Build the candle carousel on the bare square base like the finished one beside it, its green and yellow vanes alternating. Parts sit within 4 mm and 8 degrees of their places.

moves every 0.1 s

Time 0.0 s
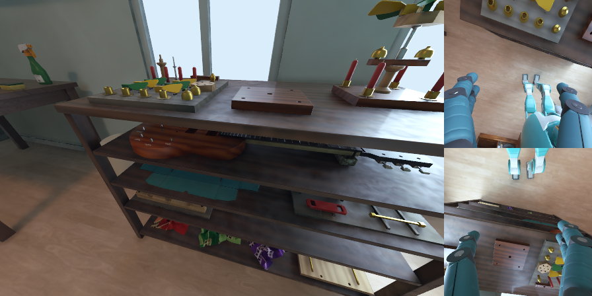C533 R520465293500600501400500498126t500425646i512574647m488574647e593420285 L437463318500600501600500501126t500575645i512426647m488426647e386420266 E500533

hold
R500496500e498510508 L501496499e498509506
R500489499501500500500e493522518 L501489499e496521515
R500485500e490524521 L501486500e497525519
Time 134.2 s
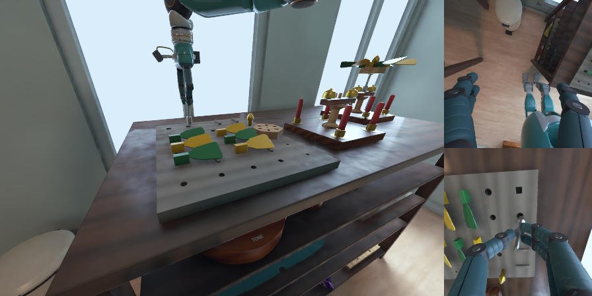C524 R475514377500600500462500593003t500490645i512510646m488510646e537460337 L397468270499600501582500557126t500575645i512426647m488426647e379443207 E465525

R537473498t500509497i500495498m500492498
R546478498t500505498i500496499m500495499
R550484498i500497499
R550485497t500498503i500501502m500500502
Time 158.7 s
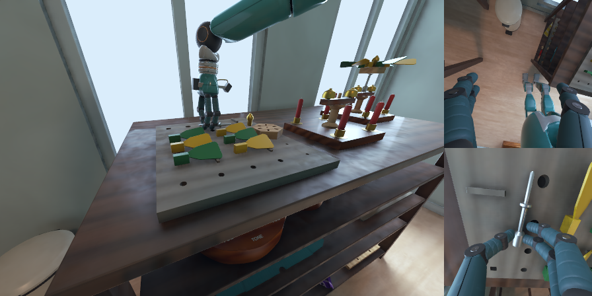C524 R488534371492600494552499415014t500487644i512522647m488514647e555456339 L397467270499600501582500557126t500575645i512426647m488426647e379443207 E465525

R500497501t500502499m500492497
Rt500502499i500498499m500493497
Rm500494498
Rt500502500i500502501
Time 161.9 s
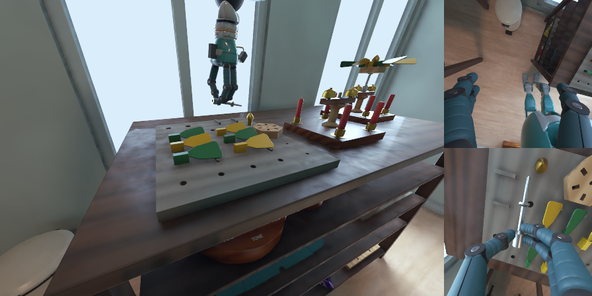C524 R501514371488599511566516427008t500488644i512512644m488514647e572445334 L397467270499600501582500557126t500575645i512426647m488426647e379443207 E465525

R532489498514488501500
R532491498514488500500
R531493498514488499500
R530494499514488499500
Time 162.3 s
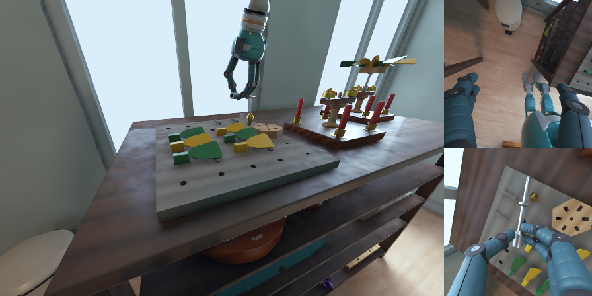C524 R514510370484594530578530445008t500488644i512512644m488514647e590443326 L397467270499600501582500557126t500575645i512426647m488426647e379443207 E465525

R529495499514488499500
R528494498514489498500
R528494498515489497500
R528495499515489497500
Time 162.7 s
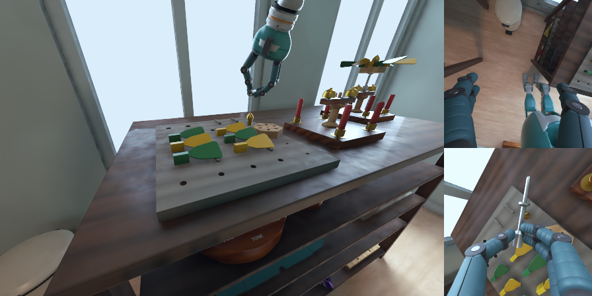C524 R526507370480586547587538467008t500488644i512512644m488514647e604443316 L397467270499600501582500557126t500575645i512426647m488426647e379443207 E465525

R528495499515490496500
R527495498515491496500
R527495498515491496500
R527494499516491495500
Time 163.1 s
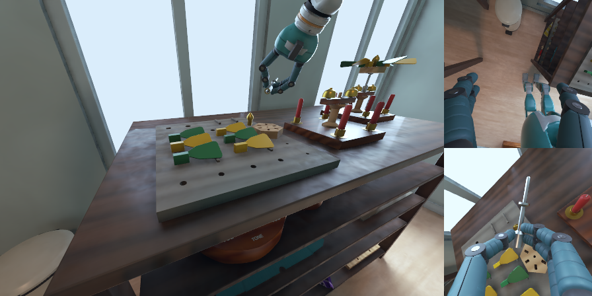C524 R538504370477575563592537489008t500488644i512512644m488514647e616443303 L397467270499600501582500557126t500575645i512426647m488426647e379443207 E465525

R528495499516492494500
R527495499516492494500e519502467
R527495499516492494500e516498467
R528494500516493494500t500514494m500479490e511492468
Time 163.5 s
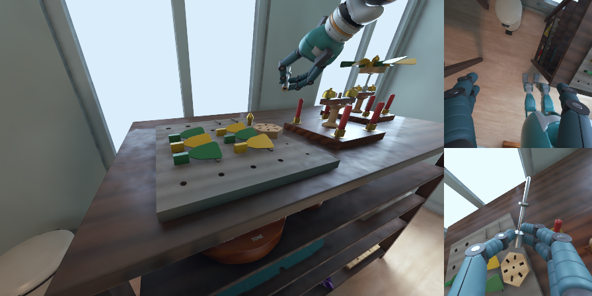C524 R550502370475560576595529508008t500488644i512512644m488514647e624443289 L397467270499600501582500557126t500575645i512426647m488426647e379443207 E465525

R528494499516494493500e508488470
R528494499517495492500e506490472
R529494500517495492500e505493474
R529494500517495492500e505498475
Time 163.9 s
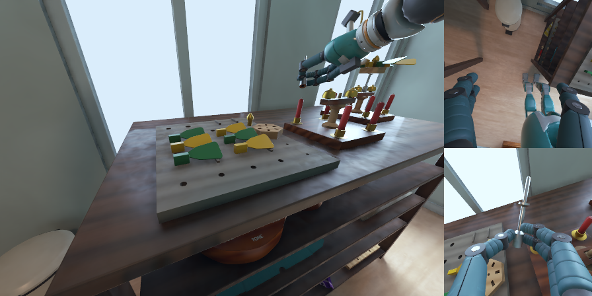C524 R562499369475543587597514521008t500487645i512512644m488513647e626439276 L397467270499600501582500557126t500575645i512426647m488426647e379443207 E465525

R530493499517496492500e506502475
R531494499517497492500e506505476
R532494500517498492500e504505480
R534495500517498491500e501499487
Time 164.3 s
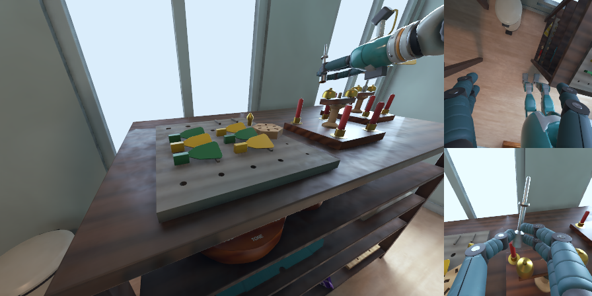C524 R576497369475523594596497527008t500487645i512512644m488513647e628440266 L397467270499600501582500557126t500575645i512426647m488426647e379443207 E465525

R536496500518498491500e499495494
R535500499517499491500e499496503
R526508499512499494500e498497513
R516513500507500496500e497497520
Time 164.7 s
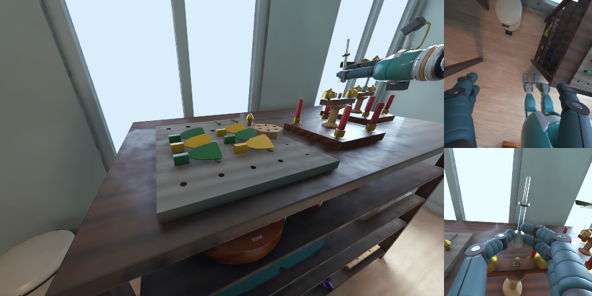C524 R590499369475507597595481526008t500487645i512512644m488513647e628439267 L398467270499600501582500557126t500575645i512426647m488426647e379443207 E465525

R506511500503500498500e497499516
hold
hold
R500499500
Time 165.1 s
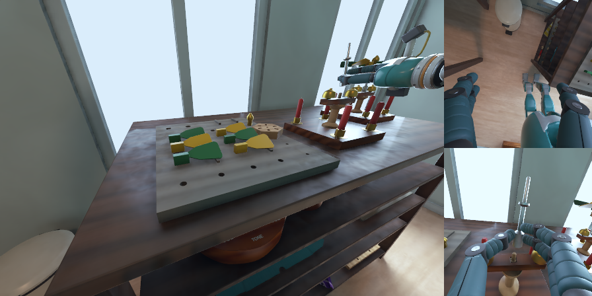C524 R590500369475505597594479525008t500487645i512512644m488513647e627438271 L397467270499600501582500557126t500575645i512426647m488426647e379443207 E465525

hold
hold
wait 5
R500501499502499501500
R500502499503498502500e498500511
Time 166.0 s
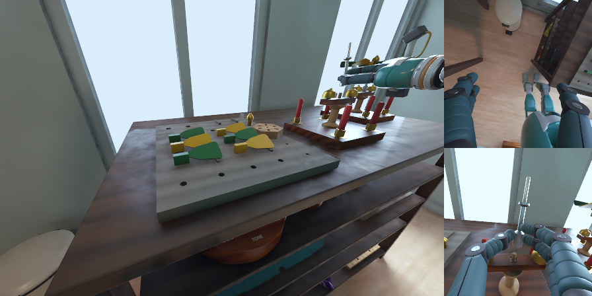C524 R590500368474503597594480526008t500487645i512512644m488513647e627439271 L397467270499600501582500557126t500575645i512426647m488426647e379443207 E465525

R500503499504498503500
R500503499504499502500e497500514
R500502498504499501500
R500502499504499501500e496500514
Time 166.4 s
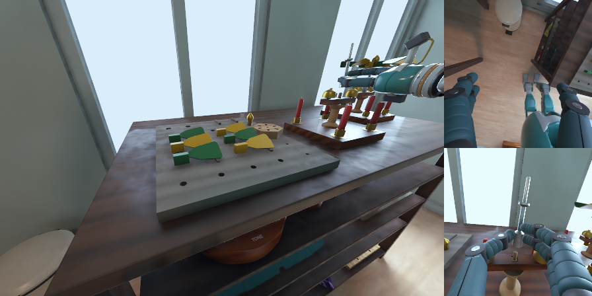C524 R590501368472497596594481527008t500487645i512512644m488513647e626439277 L397467270499600501582500557126t500575645i512426647m488426647e379443207 E465525

R500502499504499501500
R500502499504498501500e496501516
R500502499504498501500
R500503499504499500500e495502516
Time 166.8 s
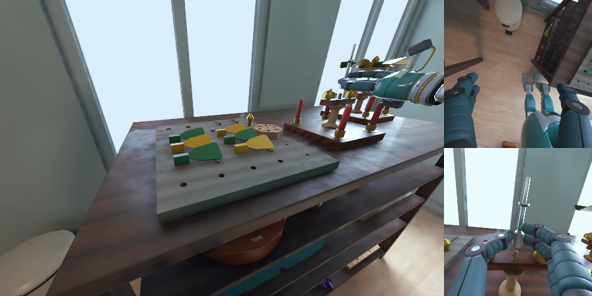C524 R590502367470491595594481528008t500487645i512512644m488513647e625440283 L398468270499600501582500557126t500575645i512426647m488426647e379443207 E465525

R499502500504499500500e494503517
R500502499504499500500e494503516
R500503499504499500500e495503515
R500505499e495504514
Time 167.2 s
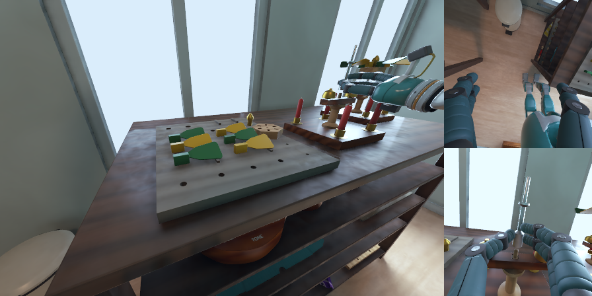C524 R590503367468486594594479529008t500487645i512512644m488513647e622441290 L398467270499600501582500557126t500575645i512426647m488426647e379443207 E465525

R500502500501500500500
hold
Ri500497499m500478489
hold
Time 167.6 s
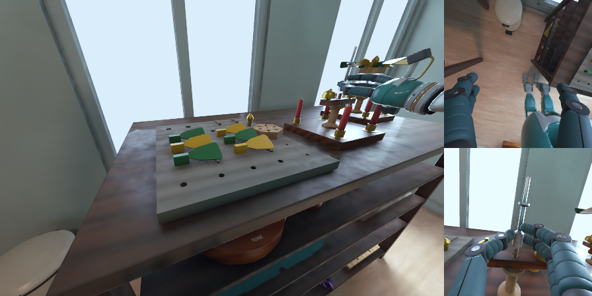C524 R590504367468485594594479528008t500487645i512512644m488513646e621441292 L398468270499600501582500557126t500575645i512426647m488426647e379444207 E465525

hold
hold
R500500500
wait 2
R500500501500500499500
R500501501499500498500
Re497497502
